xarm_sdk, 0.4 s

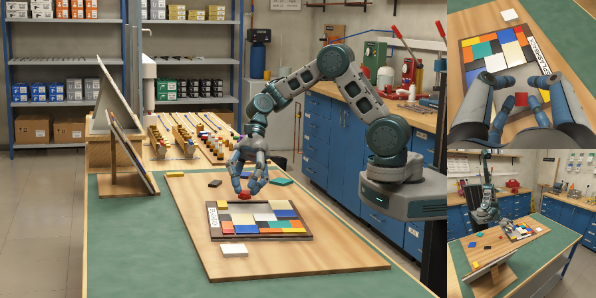R 591 77 85, 32 56 -77, 36 -82 -45, 42, tips 0 -30 157, 29 0 157, 0 31 158, -31 0 157. Base. Camera 1061 1698 563, -24 -95 -22, -97 24 1
arm.set_servo_cartesian([591.0, 77.0, 85.1, -149.9, -27.3, 8.7])
arm.set_gripper_position(221)
arm.move_thumb(0.0, -29.8, 157.4)
arm.move_index(29.4, 0.0, 157.3)
arm.move_middle(0.0, 30.9, 157.7)
arm.move_ring(-30.6, 0.0, 157.2)
base.move(0.0, 0.0, 0.0)

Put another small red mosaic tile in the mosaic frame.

arm.set_servo_cartesian([576.0, 142.0, 79.0, -149.5, -27.0, 23.6])
arm.set_gripper_position(139)
arm.move_index(29.2, 0.0, 157.2)
arm.move_middle(0.0, 23.9, 154.7)
arm.move_ring(-23.6, 0.0, 155.2)
